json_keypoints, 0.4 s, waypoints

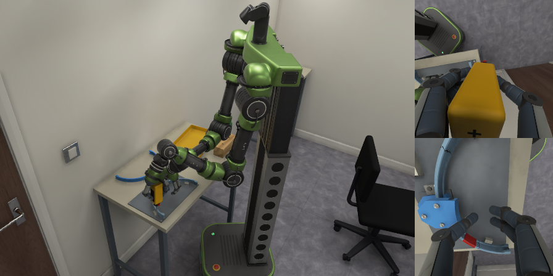R 429 104 923, 0 0 -100, -81 59 0, 19, tips 0 -19 146, 12 18 147, -12 18 147. L 486 316 1092, 0 0 -100, 78 63 0, 35, tips 0 24 143, 12 -28 146, -12 -28 147. Base. Camera 365 1376 2132, -8 -82 -57, -100 7 4
{"right": {"points": [428.2, 104.1, 1042.9, 444.7, 92.5, 923.0, 412.9, 115.6, 922.8], "thumb": [0.0, -18.7, 146.1], "index": [11.5, 17.7, 146.7], "middle": [-11.5, 17.7, 146.7]}, "left": {"points": [485.8, 316.6, 1211.9, 507.3, 333.3, 1091.8, 464.5, 299.1, 1091.9], "thumb": [0.0, 23.7, 143.3], "index": [11.5, -28.1, 146.2], "middle": [-11.5, -28.2, 146.5]}, "base": [0.0, 0.0, 0.000]}

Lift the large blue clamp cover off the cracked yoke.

{"right": {"points": [440.8, 93.0, 1068.8, 482.7, 61.9, 949.0, 399.9, 124.0, 948.6], "thumb": [0.0, -50.8, 145.7], "index": [11.5, 49.4, 146.8], "middle": [-11.5, 49.4, 146.8]}, "left": {"points": [485.8, 316.4, 1213.0, 501.5, 328.5, 1092.9, 470.3, 303.5, 1093.0], "thumb": [0.0, -13.6, 123.2], "index": [11.5, 5.6, 132.7], "middle": [-11.5, 6.4, 132.9]}}
